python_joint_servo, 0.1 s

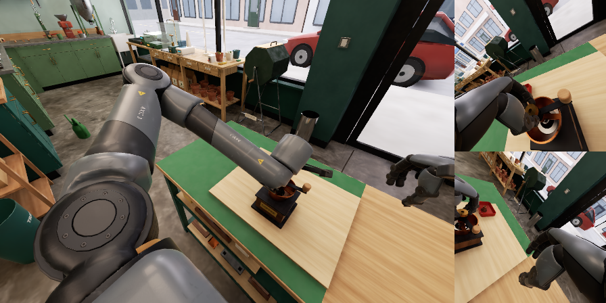R joints 78 71 -62 102 -97 63 -154, 567 -99 1137, 0 -1 -100, 90 44 0, 42, tips 17 18 124, 26 75 125, 6 76 125, -13 40 67. L joints 89 73 -100 134 48 -76 112, 527 157 1021, 0 0 -100, -93 -38 0, 20, tips 17 -29 123, 25 -66 124, 6 -65 124, -13 -40 63. Torso joints 706. Camera 113 55 1469, 57 50 -66, 66 -75 0
right.servo_j([1.357, 1.239, -1.076, 1.786, -1.690, 1.102, -2.696])
right.gripper.move(0.042)
right.move_thumb(0.017, 0.018, 0.124)
right.move_index(0.026, 0.075, 0.125)
right.move_middle(0.006, 0.076, 0.125)
right.move_ring(-0.013, 0.040, 0.067)
left.servo_j([1.548, 1.275, -1.751, 2.331, 0.834, -1.325, 1.960])
left.gripper.move(0.020)
left.move_thumb(0.017, -0.029, 0.123)
left.move_index(0.025, -0.066, 0.124)
left.move_middle(0.006, -0.065, 0.124)
left.move_ring(-0.013, -0.040, 0.063)
torso.move(0.706)

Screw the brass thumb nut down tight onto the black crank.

right.servo_j([1.355, 1.240, -1.077, 1.785, -1.691, 1.101, -2.697])
left.servo_j([1.518, 1.433, -1.781, 2.352, 0.743, -0.939, 1.508])
left.gripper.move(0.005)
left.move_thumb(0.020, -0.060, 0.110)
left.move_index(0.024, -0.051, 0.119)
left.move_middle(0.006, -0.049, 0.117)
left.move_ring(-0.013, -0.040, 0.060)
torso.move(0.707)
